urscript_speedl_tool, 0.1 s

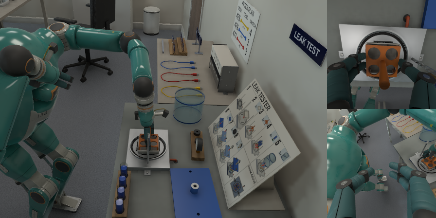R -303 430 743, 5 62 79, 93 26 -27, 34, tips 0 -26 145, 12 25 147, -12 25 147. L -17 718 800, 11 99 -1, 2 -1 -100, 69, tips 0 46 146, 12 -41 146, -12 -40 146. Base. Camera 775, 3 58 81, 100 -6 0

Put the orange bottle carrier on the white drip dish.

speedl(in_tool([0.000, 0.000, 0.000, 0.00, 0.00, 0.00]), a=5) # right
rq_move(187) # right
set_thumb([0.000, 0.000, 0.000]) # right
set_index([0.000, 0.000, 0.000]) # right
set_middle([0.000, 0.000, 0.000]) # right
speedl(in_tool([0.000, 0.000, 0.000, 0.00, 0.00, 0.00]), a=5) # left
rq_move(111) # left
set_thumb([0.000, 0.011, 0.000]) # left
set_index([0.000, -0.022, 0.000]) # left
set_middle([0.000, -0.012, -0.010]) # left
set_base([0.000, 0.000, 0.00])
